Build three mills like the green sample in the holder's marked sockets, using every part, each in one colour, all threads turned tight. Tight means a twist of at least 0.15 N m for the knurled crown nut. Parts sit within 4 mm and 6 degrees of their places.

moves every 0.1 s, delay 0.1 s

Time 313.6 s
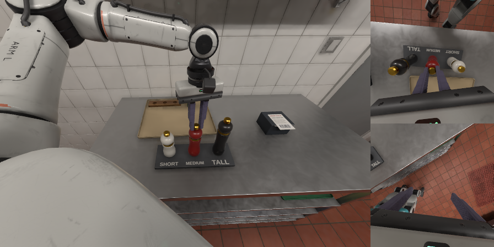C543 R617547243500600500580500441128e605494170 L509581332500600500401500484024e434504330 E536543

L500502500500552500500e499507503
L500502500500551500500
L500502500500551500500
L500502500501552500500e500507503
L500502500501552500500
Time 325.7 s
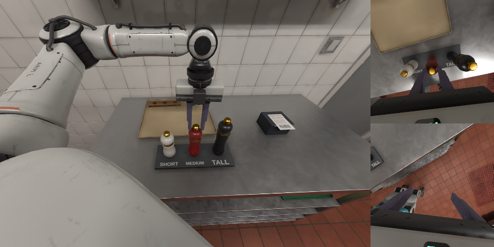C543 R617547243500600500580500441128e605494170 L509582332500600500600500504034e433517335 E536543

L500500500500448500500
L500500500499448500500e501493498
L500500500499448500500
L500500500500448500500
L500500500500448500500e501494498
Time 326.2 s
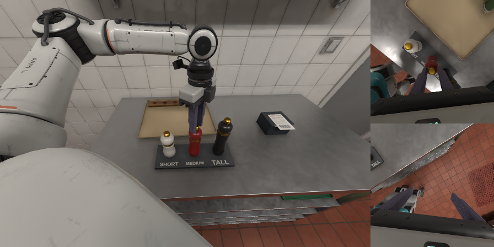C543 R617547243500600500580500441128e605494170 L509582332500600500551500586034e433513334 E536543

L500500500500448500500
L500500500500447500500
L500500500500448500500e501492497
L500500500500448500500
L500499500500448500500
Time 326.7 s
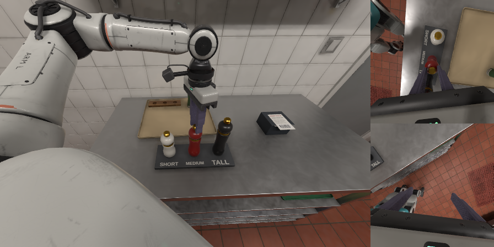C543 R617547243500600500580500441128e605494170 L509582332500600501456500590034e434510333 E536543

L500500500499448500500e501492497
L500500500499448500500
L500500500500448500500
L500500500500448500500e500491496
L500500500500448500500
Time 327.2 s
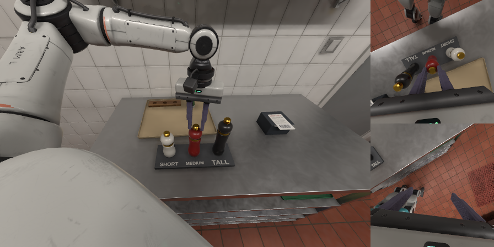C543 R617547243500600500580500441128e605494170 L509582332500600500401500512034e434506331 E536543

L500499500500448500500
L500500500500451500500e501491496
L500500500500456500500
L500500500500469500500
L500500500500486500500
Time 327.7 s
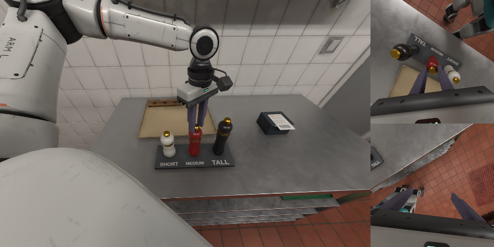C543 R617547243500600500580500441128e605494170 L509582332500600500431500427034e435501329 E536543

L500500500
hold
hold
L500500500500500500486
hold
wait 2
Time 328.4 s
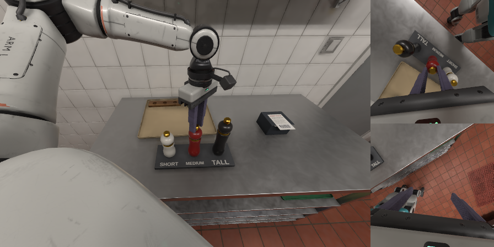C543 R617547243500600500580500441128e605494170 L509582332500600500434500425024e435501329 E536543

hold
L500500500500500500494
L500500500500508500500
L500500500500522500500
L500500500500535500500e498505502
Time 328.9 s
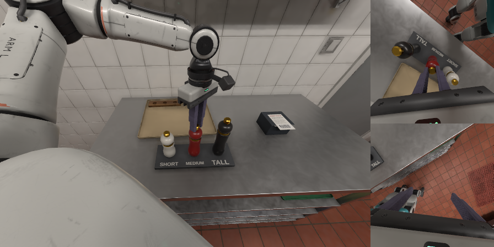C543 R617547243500600500580500441128e605494170 L509582332500600500427500432024e435501329 E536543

L500500500500545500500
L500500500500550500500
L500500500500551500500e498507503
L500500500500552500500
L500500500500552500500
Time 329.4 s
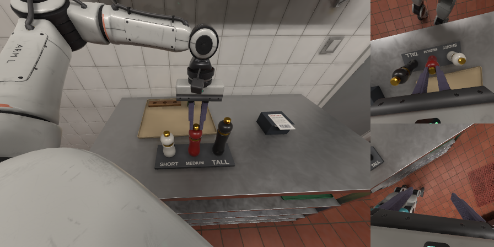C543 R617547243500600500580500441128e605494170 L509581332500600500403500523024e434506331 E536543

L500500500500552500500e499506503
L500500500500551500500
L500500500501551500500
L500500500501552500500e500506502
L500501501500552500500
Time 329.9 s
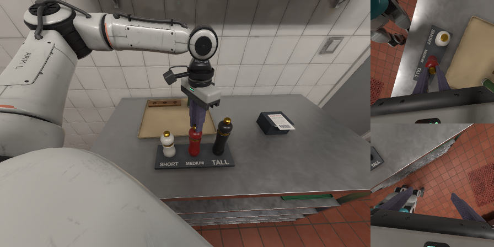C543 R617547243500600500580500441128e605494170 L509582331500600500456500590024e434510333 E536543

L500501501500552500500
L500501500501552500500e500504501
L500501500501552500500
L500501500501552500500
L500501501500551500500e500505502
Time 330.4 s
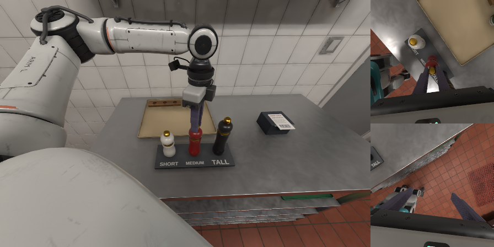C543 R617547243500600500580500441128e605494170 L509581332500600500551500586024e434513334 E536543

L500501501500551500500
L500501500501552500500
L500501500501552500500e500504501
L500501500500552500500
L500501500500552500500
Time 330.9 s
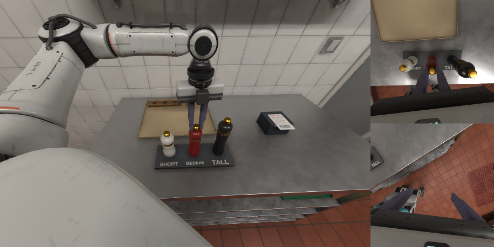C543 R617547243500600500580500441128e605494170 L509582332500600500600500505024e434516335 E536543

L500501500500552500500e500504501
L500501500500551500500
L500501501500551500500
L500501501500548500500e500504501
L500501500500541500500
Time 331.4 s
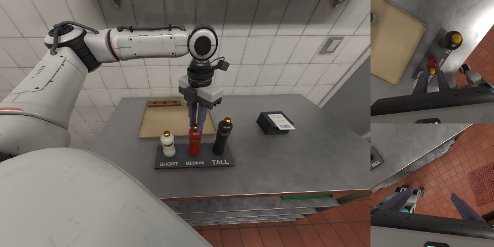C543 R617547243500600500580500441128e605494170 L509582332500600500560500420024e434519336 E536543

L500501500500530500500
L500501500500519500500
L500501500500510500500
hold
hold
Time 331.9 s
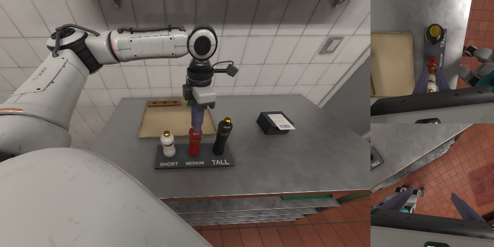C543 R617547243500600500580500441128e605494170 L509582332500600500523500403024e434520336 E536543

L500501501500500500510
hold
hold
hold
L500499500500497500500
L500499499500485500500
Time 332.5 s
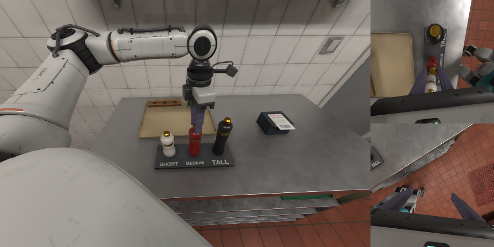C543 R617547243500600500580500441128e605494170 L509582332500600500523500403034e434520336 E536543

L500500500500471500500e500495499
L500500500500460500500
L500500500500452500500
L500500500500448500500e500494498
L500500500500448500500
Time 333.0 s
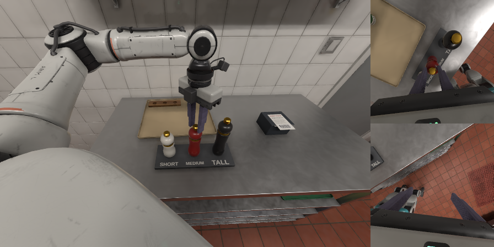C543 R617547243500600500580500441128e605494170 L509582332500600500573500432034e434519336 E536543

L501499500500448500500
L500500500500448500500e501494499
L500500500500448500500
L500500500500448500500
L500500500500448500500e500494498
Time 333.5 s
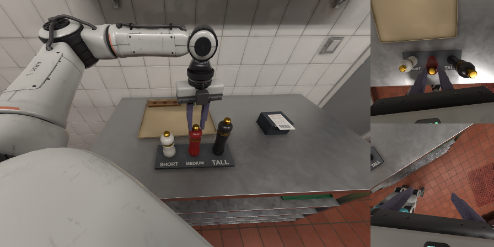C543 R617547243500600500580500441128e605494170 L509582332500600500597500524034e434516335 E536543

L500500500500448500500
L500500500499448500500e500494498
L500500500499448500500
L500500500500448500500e500494498
L500500499500448500500
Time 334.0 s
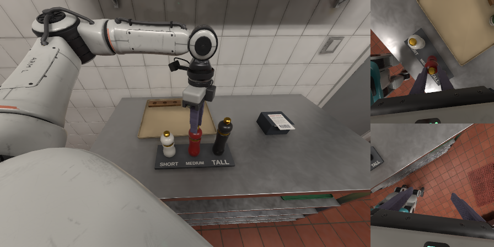C543 R617547243500600500580500441128e605494170 L509582332500600500533500594034e434513334 E536543

L500500499500448500500e500492497
L500500500500448500500
L500499500500447500500
L500500500500447500500e501492497
L500500500500448500500
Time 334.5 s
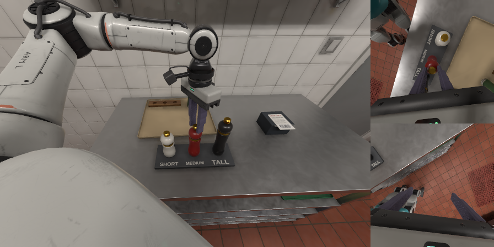C543 R617547243500600500580500441128e605493170 L509582332500600500439500579034e434509333 E536543

L500500500500448500500
L500500500499448500500e500492497
L500500500500448499500
L500500500500448500500e501491496
L500500500500449500500
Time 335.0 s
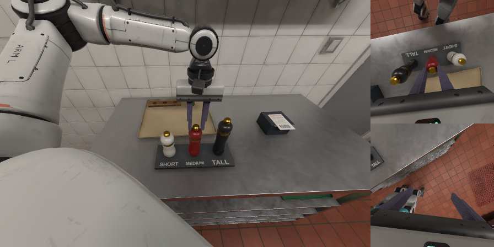C543 R617547243500600500580500441128e605494170 L509582332500600500400500492034e434505331 E536543

L501499501500454500500
L500500500500462500500e501492496
L500500500500478500500
L500500499500492500500
hold
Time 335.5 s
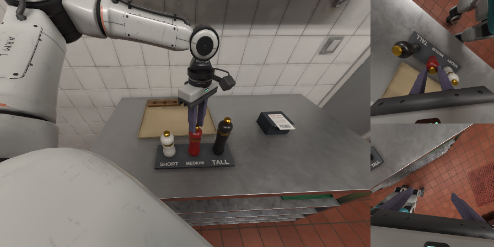C543 R617547243500600500580500441128e605494170 L509582332500600500433500426034e435501329 E536543

hold
L500500501500501499486
hold
L500500500
hold
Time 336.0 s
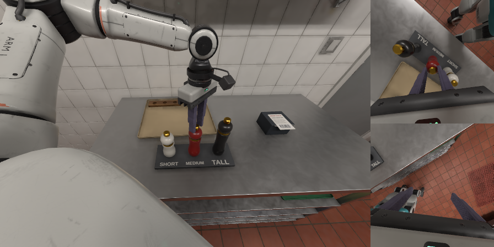C543 R617547243500600500580500441128e605493170 L509582332501600500433500425026e434501329 E536543

L500500500500502501500
L500500500500514501500
L500500500500529500495
L500500500500541500500e498507503
L500500500500548500500
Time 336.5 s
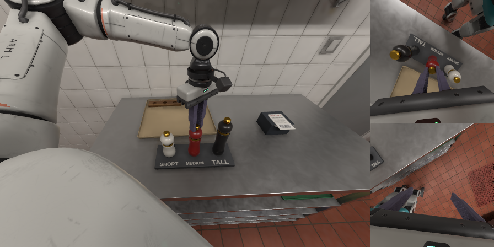C543 R617547243500600500580500441128e605494170 L509582332500600500414500449023e434503330 E536543

L500500500500551500500e499506503
L500500500500551500500
L500500500500551500500
L500500500500552500500
L500500500500552500500e500506502
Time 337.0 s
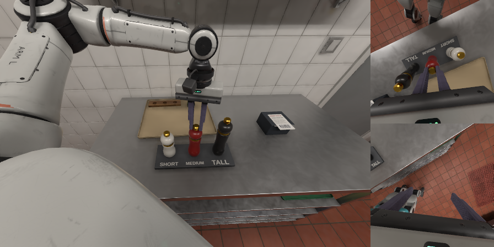C543 R617547243500600500580500441128e605494170 L509582332500600500405500532023e434507332 E536543

L500500500500552500500
L500500500501552500500
L500500500501551500500e500505502
L500500500501551500500
L500500500501552500500
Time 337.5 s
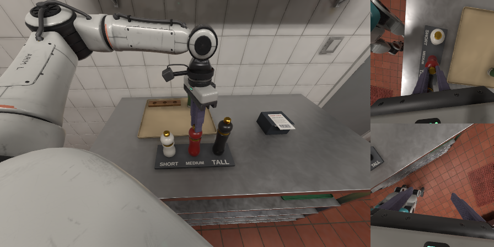C543 R617547243500600500580500441128e605493170 L509582331501600500475500597023e433511333 E536543

L500500501500552500500e501505502
L500500501500552501500
L500500500501552500500
L500500500501552500500e499504501
L500500500501552500500
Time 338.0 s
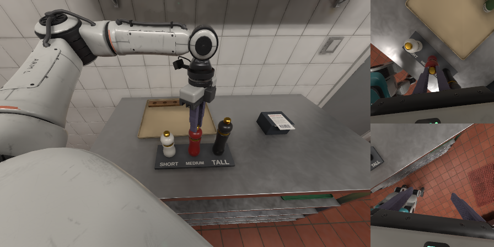C543 R617547243500600500580500441128e605494170 L509582332500600500567500575023e434515334 E536543

L500500500500552500500
L500500500500551500500e499503501
L500500500500551499500
L500500500500552499500
L500500500500552500500e500504501
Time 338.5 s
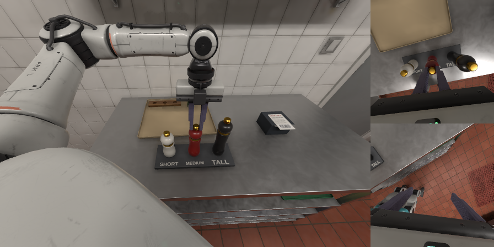C543 R617547243500600500580500441128e605493170 L509582332500600500599500486023e434517335 E536543

L500500500500552500500
L500500500500550500500
L500500501500544500500
L500500501500536500500e500500500
L500500500500525500500
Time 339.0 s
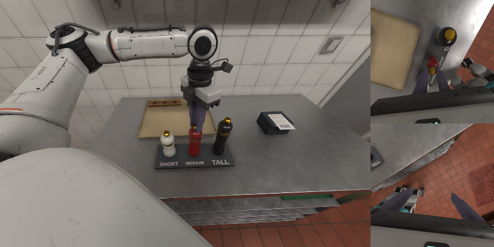C543 R617547243500600500580500441128e605493170 L509582332500600500547500412023e434520336 E536543

L500500500501514500500
L500500500501506500500
L500500500500502500500
hold
hold
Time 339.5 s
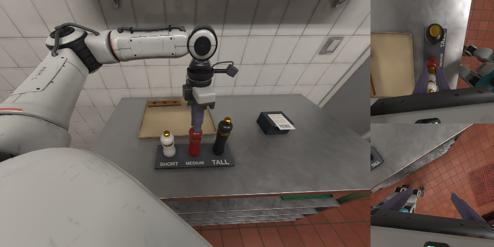C543 R617547243500600500580500441128e605493170 L509582332500600500523500403023e434520336 E536543

L500500500500500500510
hold
hold
hold
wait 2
L500500500500497500500
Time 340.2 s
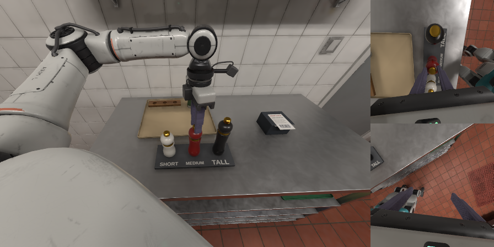C543 R617547243500600500580500441128e605493170 L509582332500600500523500403033e434520336 E536543

L500500500500485500500
L500500500500471500500
L500500500500460500500
L500500500500452500500e500495499
L500500500500448500500
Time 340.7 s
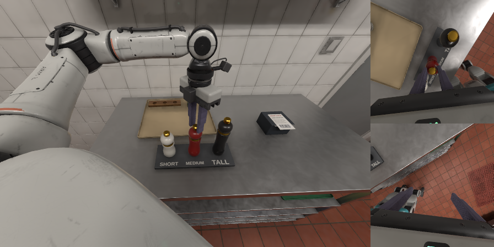C543 R617547243500600500580500441128e605494170 L509582332500600500566500425033e434520336 E536543

L500500500500448500500e500493498
L500500500500448500500
L500500500500448500500
L500500500500448500500e500495499
L500500500500448500500
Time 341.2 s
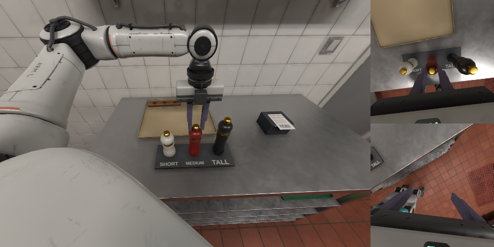C543 R617547243500600500580500441128e605494170 L509582332500600500599500514033e433517335 E536543

L500500500500448500500e500493498
L500500500500448500500
L500500500500448500500e500493498
L500500500499448500500
L500500500499448500500
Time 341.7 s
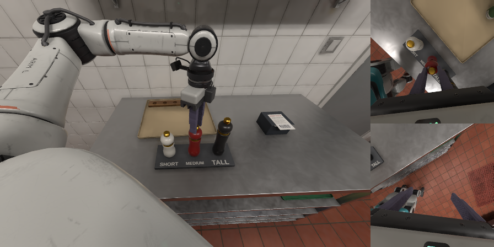C543 R617547243500600500580500441128e605494170 L509582332500600500542500591033e434514334 E536543

L500500500500447500500e500493497
L500500500500447500500
L500499500500448500500
L500500500500448500500e501491497
L500500500500448500500
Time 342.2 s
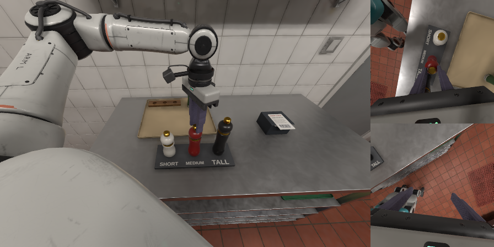C543 R617547243500600500580500441128e605493170 L509582332500600500447500585033e434510333 E536543

L500500500500448500500
L500500500500448500500e501493497
L500500500500448500500
L501500500500448499500e500491496
L500500500500448499500
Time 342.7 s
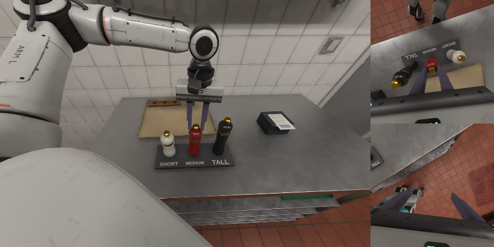C543 R617547243500600500580500441128e605493170 L509582332500600500400500502033e434506331 E536543

L500499500499449500500
L500500500499454500500e502492497
L500500500500462500500
L500500499500478500500
L500500499500492500500
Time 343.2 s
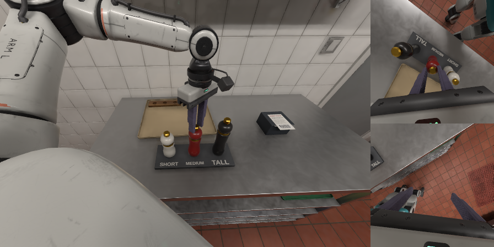C543 R617547243500600500580500441128e605494170 L509582332500600500431500427033e435502329 E536543

hold
hold
L500500500500501500486
hold
hold
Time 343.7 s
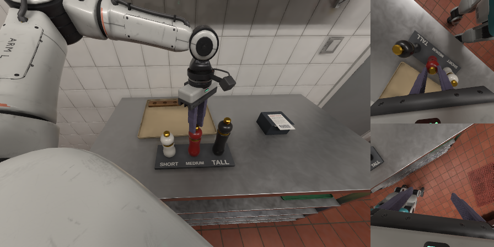C543 R617547243500600500580500441128e605494170 L509582332500600500433500426033e435502329 E536543

hold
hold
hold
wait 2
L500500500500502500500
L500500500500514500500
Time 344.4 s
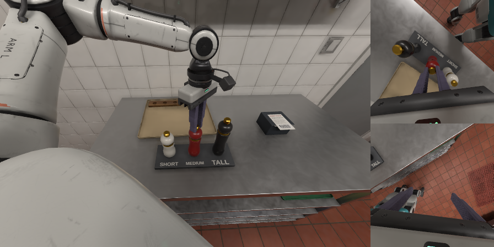C543 R617547243500600500580500441128e605494170 L509582332500600500433500426023e435502329 E536543

L500500500500528500495
L500500500500541500500e499506502
L500500501500548500500
L500500501500551500500
L500500500500552500500e499506503
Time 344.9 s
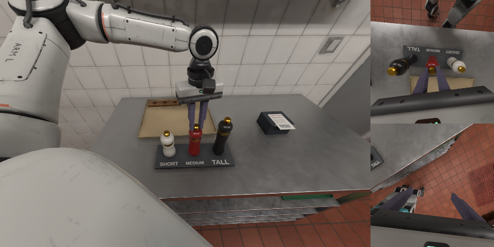C543 R617547243500600500580500441128e605493170 L509582332500600500401500484023e434504331 E536543

L500500500500552500500
L500500500501551500500
L500500500501551500500e499505502
L500500500500552500500
L500500500500552500500
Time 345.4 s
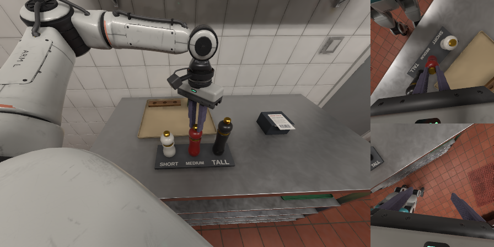C543 R617547243500600500580500441128e605494170 L509582332500600500432500573023e434509332 E536543

L500500500500552500500e500506502
L500500500500552500500
L500500500501551500500
L500500500501551500500e500505502
L500500500500552500500
